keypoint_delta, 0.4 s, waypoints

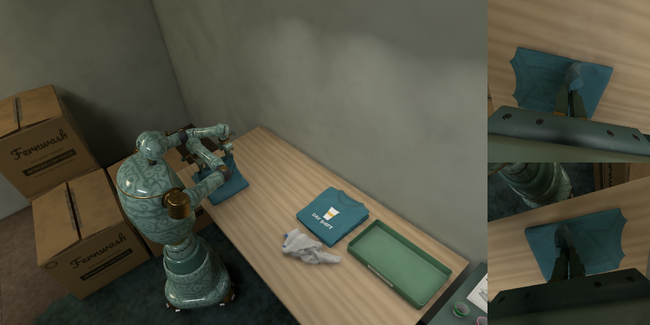R -448 1241 1337, -1 100 0, -57 -1 82, 5. L -286 1243 1446, -1 100 0, 56 1 -83, 6. Base. Camera 1428, -10 67 74, 99 14 0

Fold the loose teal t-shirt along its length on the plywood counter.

R531501468503499495501499505 L538500457502500496500500506 B499523533
